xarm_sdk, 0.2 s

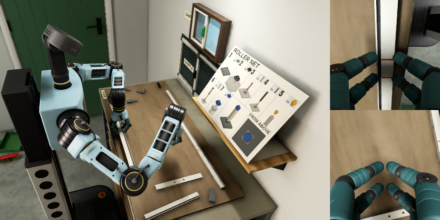R 475 -195 142, 8 30 -95, 97 -26 0, 2, tips 19 -9 131, 19 10 131, -19 9 131, -19 -10 131. L 284 37 61, 1 0 -100, -100 0 -1, 19, tips 19 18 129, 19 -17 129, -19 -17 130, -19 18 130. Base. Camera 119 -957 937, 31 74 -60, 94 -35 6
right.set_servo_cartesian([474.6, -195.1, 142.0, 179.9, -18.2, 75.0])
right.set_gripper_position(18)
right.move_thumb(18.6, -9.0, 130.9)
right.move_index(18.6, 9.5, 130.7)
right.move_middle(-18.6, 9.3, 130.8)
right.move_ring(-18.6, -9.8, 130.8)
left.set_servo_cartesian([284.4, 36.8, 61.0, -179.6, 0.1, -90.1])
left.set_gripper_position(147)
left.move_thumb(18.6, 18.1, 129.5)
left.move_index(18.6, -17.4, 129.4)
left.move_middle(-18.6, -17.4, 129.8)
left.move_ring(-18.6, 18.0, 129.7)
base.move(0.0, 0.0, 0.0)

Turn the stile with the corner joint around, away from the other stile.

right.set_servo_cartesian([474.8, -194.9, 142.0, 179.9, -18.2, 75.0])
right.set_gripper_position(21)
right.move_thumb(18.6, -9.2, 131.0)
right.move_index(18.6, 9.6, 130.7)
right.move_middle(-18.6, 9.4, 130.8)
right.move_ring(-18.6, -9.6, 130.7)
left.set_servo_cartesian([280.4, 36.9, 37.6, -180.0, 0.1, -90.2])
left.set_gripper_position(33)
left.move_thumb(18.6, 6.1, 125.2)
left.move_index(18.6, 1.9, 121.2)
left.move_middle(-18.6, 2.9, 121.4)
left.move_ring(-18.6, -2.4, 121.3)
base.move(0.0, -0.3, 0.0)
